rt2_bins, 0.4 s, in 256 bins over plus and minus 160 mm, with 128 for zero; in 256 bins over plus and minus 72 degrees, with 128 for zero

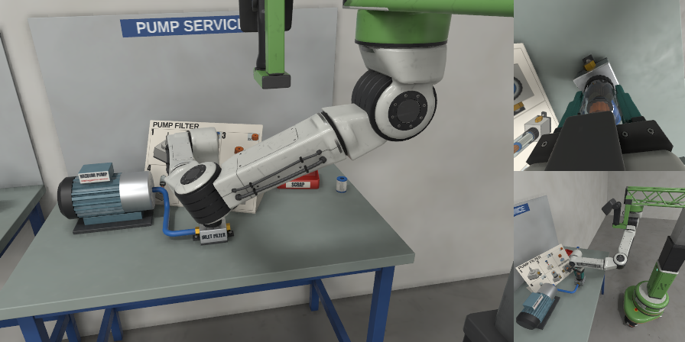R 711 322 935, 0 0 -100, -96 28 0, 58. Base. Camera -266 331 1508, 90 -14 -42, -16 -99 -3

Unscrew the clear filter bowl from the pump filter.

0 128 128 128 128 128 213 124 128 128 128
